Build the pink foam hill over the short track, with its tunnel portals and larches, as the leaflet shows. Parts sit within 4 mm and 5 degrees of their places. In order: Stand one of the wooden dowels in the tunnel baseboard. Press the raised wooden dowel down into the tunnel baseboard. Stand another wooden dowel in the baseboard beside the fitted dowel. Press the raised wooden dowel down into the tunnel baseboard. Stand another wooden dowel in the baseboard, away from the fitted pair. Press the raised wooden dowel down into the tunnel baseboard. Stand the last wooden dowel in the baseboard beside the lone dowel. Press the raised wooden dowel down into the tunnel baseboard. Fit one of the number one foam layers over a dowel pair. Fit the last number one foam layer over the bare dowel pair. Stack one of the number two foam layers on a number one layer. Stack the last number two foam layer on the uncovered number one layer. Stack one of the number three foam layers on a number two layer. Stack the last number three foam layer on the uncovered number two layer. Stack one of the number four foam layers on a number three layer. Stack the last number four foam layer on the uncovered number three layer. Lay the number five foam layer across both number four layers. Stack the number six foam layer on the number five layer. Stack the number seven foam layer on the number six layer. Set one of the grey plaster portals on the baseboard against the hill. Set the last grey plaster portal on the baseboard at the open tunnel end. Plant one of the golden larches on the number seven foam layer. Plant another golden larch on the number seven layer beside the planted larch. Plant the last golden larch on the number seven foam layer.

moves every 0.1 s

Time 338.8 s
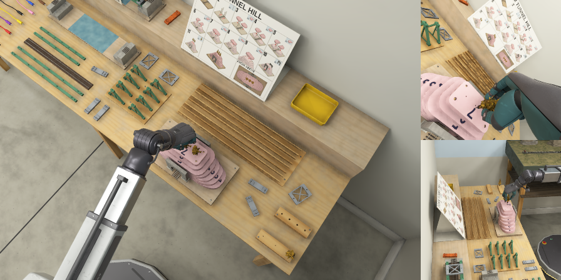C569 R475798359519597485559501581018t515530622i524564623m506563623r492529566l484531559e443750319

R503502505
R503502503
R504503501
R504503499
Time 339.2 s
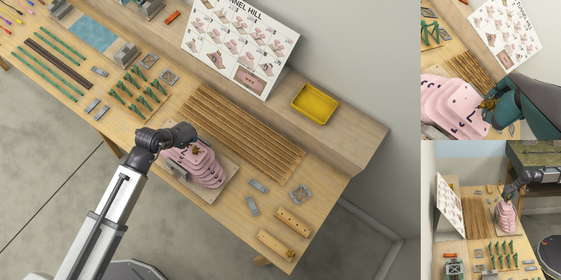C569 R476799361519597485559501581018t515530622i524564623m506563623r492529566l484531559e444751320

R503503499
R503502500
R503502500
R502503500
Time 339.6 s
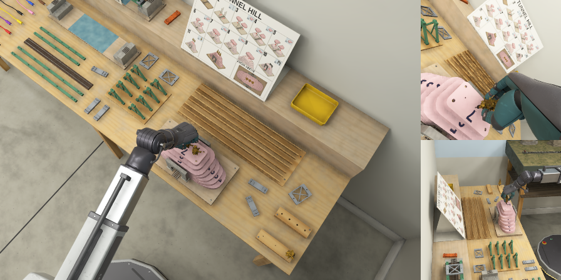C569 R477800361519597485559501581018t515530622i524564623m506563623r492529566l484531559e445752320

R501503500
R500502500
hold
hold
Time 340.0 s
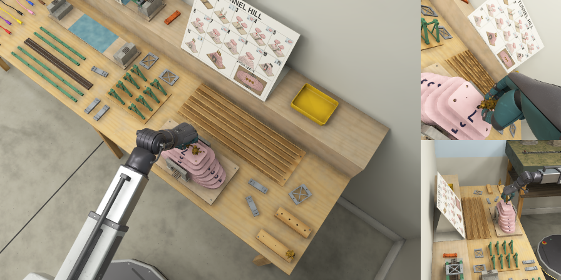C569 R476801361519597485559501581018t515530622i524564623m506563623r492529566l484531559e444752320

R501500500
hold
hold
hold
R501501499
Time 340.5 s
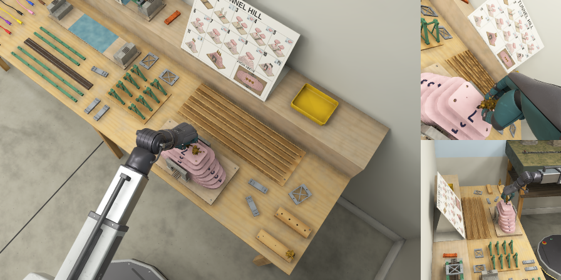C569 R476801361519597485559501581018t515530622i524564623m506563623r492529566l484531559e444752320

R501502499
R502503499
R502503500501500500500
R501503500
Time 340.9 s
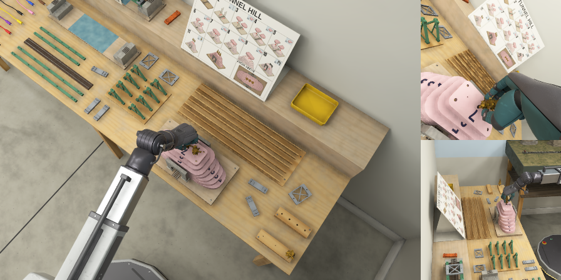C569 R477802361519597486559500581018t515530622i524564623m506563623r492529566l484531559e444753320

hold
hold
hold
Rt500504499i500498500m500498499r500500499l500500501
Rt499500500i500501500m500501500r500500499l500500499
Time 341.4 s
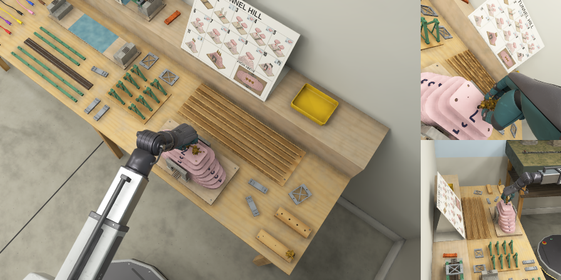C569 R476802361519597486559500581018t515530622i524565623m506563623r493529566l483531559e444754320

Rt500499500r499500500l501500500
Rr499500500l501500500
Rt500499500i500501500m500501500r500501500l500500501
R501499500t500499500r501500500
